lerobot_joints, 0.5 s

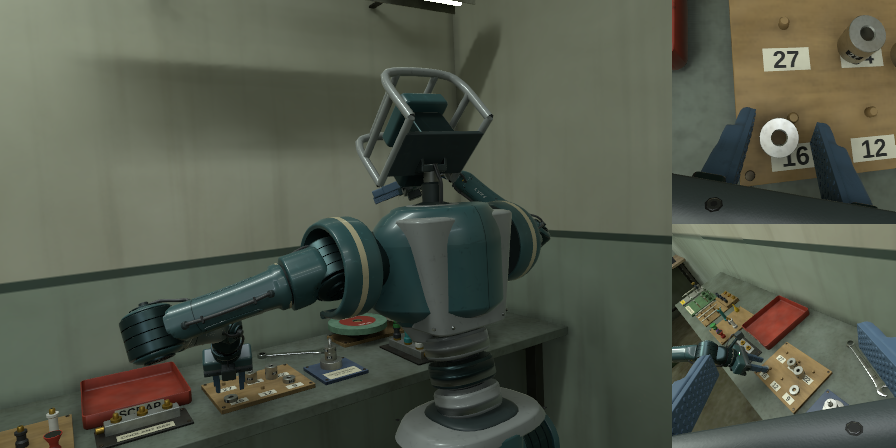R joints 72 65 -28 124 -76 60 17, 411 -151 1333, 53 79 -32, 79 -59 -16, 110. L joints 43 73 -67 118 -130 48 35, 456 296 899, 51 -17 -84, -31 -95 0, 45. Torso joints 448. Base. Camera -689 662 1365, 85 -52 -7, -52 -85 -6
{"right_j1.pos": 72.4, "right_j2.pos": 64.9, "right_j3.pos": -28.3, "right_j4.pos": 124.5, "right_j5.pos": -75.5, "right_j6.pos": 60.5, "right_j7.pos": 16.9, "right_grip.pos": 100, "left_j1.pos": 43.2, "left_j2.pos": 73.2, "left_j3.pos": -66.6, "left_j4.pos": 117.8, "left_j5.pos": -130.3, "left_j6.pos": 48.5, "left_j7.pos": 35.3, "left_grip.pos": 41, "t1.pos": 447.6, "forward.pos": 0.0, "left.pos": 0.0, "turn_left.pos": 0.0}

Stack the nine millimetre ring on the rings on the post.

{"right_j1.pos": 72.4, "right_j2.pos": 64.9, "right_j3.pos": -28.3, "right_j4.pos": 124.5, "right_j5.pos": -75.5, "right_j6.pos": 60.5, "right_j7.pos": 16.9, "right_grip.pos": 100, "left_j1.pos": 41.0, "left_j2.pos": 71.8, "left_j3.pos": -67.4, "left_j4.pos": 115.6, "left_j5.pos": -133.2, "left_j6.pos": 46.2, "left_j7.pos": 36.1, "left_grip.pos": 22, "t1.pos": 447.6, "forward.pos": -0.2, "left.pos": -0.1, "turn_left.pos": 0.0}
